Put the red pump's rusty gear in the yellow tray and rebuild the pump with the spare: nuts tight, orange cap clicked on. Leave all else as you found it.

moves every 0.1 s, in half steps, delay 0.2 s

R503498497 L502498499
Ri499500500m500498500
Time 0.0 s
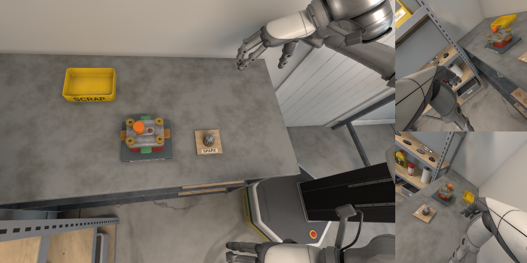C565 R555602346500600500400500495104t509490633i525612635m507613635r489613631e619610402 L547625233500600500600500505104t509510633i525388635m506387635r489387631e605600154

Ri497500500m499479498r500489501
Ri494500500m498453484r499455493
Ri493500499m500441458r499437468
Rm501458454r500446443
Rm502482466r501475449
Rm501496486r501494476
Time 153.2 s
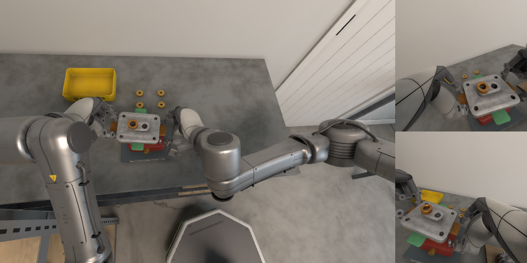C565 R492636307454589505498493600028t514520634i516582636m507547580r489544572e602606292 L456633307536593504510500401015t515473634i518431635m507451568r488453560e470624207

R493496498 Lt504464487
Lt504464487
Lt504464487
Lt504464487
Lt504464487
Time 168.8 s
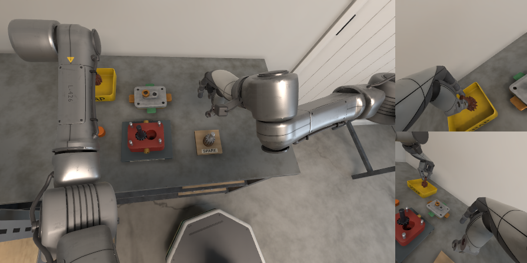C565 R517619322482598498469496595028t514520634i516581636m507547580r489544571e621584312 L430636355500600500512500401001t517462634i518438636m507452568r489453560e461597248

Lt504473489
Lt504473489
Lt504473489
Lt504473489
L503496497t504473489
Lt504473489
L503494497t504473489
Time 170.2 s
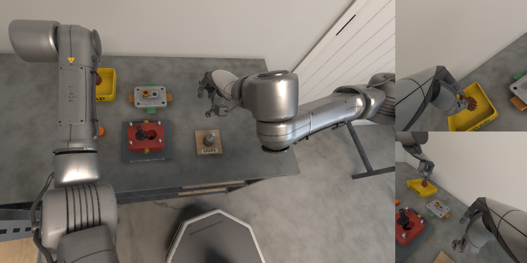C565 R517619322482598498469496595028t514520634i516581636m507547580r489544571e621584312 L430636355500600500512500401001t517462634i518438636m507452568r489453560e461597248

L505544493
L502536496
L502526499
L502514499
hold
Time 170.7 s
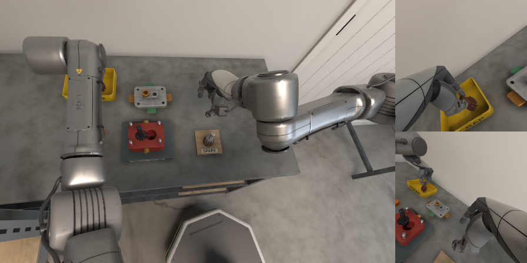C565 R517619322482598498469496595028t514520634i516581636m507547580r489544571e621584312 L431645354500600500512500401001t517462634i518438636m507452568r489453560e462599247

hold
hold
L503496497
R508508491500502497500t500503500i500496500 Lt503486496i502514495
R520524480502504490500t501504500i500494500 Lt500501500i500501500
R532542467501506486500i500494500e498514491 Li500499500
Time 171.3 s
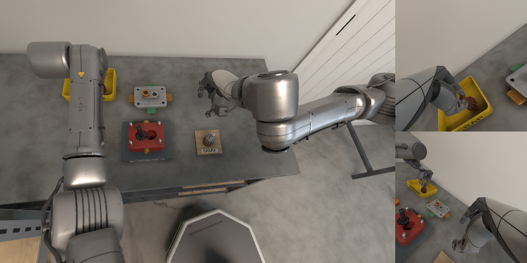C565 R517620321483599498469496595027t514520634i516581636m507547580r489544571e621584311 L431648354500600500512500401001t516462634i518438636m507452568r489453560e463599247

R543560455501506483500t501504500i500495500e504522486
R544564453501506483500 L503496497t500500499i500499500
R537554460501506483500t501503500
R525534473501504486500t500503500i500494499 L502486499t499504499i499495499m500500501
R512516487t501513497i502485496m500501498r500500498 L502472499t499508500i499491499m500500502r500502505
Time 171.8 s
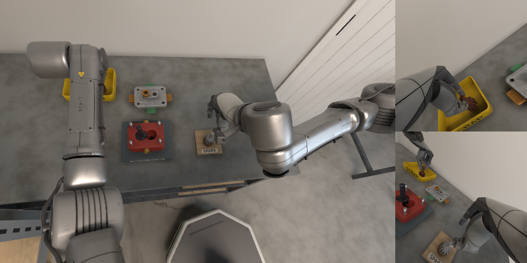C565 R527633312496600500474499596018t515526634i516574636m507547580r489544571e622590307 L431647354500600500512500401005t516465634i518436636m507452568r489453560e463599247

Rt500501500i500501500m500501501r500500501 L502456490502502499500t498510500i498489499m500501508
Ri499505501r500500501 L502444475500504497500t499508500i499491500m500500506r500501506
Rm500500502 L501438449500506494500t499504500m499500507r500501506
L500438423500506494500m499500506r500501505
L501442404502506493500m500500502r500502504e478532435
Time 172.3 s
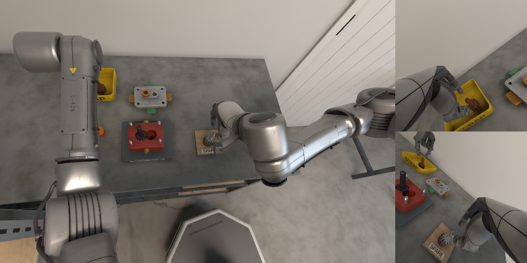C565 R528636311500600500474500597015t515528634i516572636m507547580r489544572e621591307 L431636350501600500510500400021t514475633i517424635m507452575r489455567e459600243

Ri500501500 L501444398501508492500m500500502r500501502e478528435
L501446398499508493500i499500500m500500502
L501448401499508493500m500500502
L503456410499508493500
L501470425499508493500m500500501
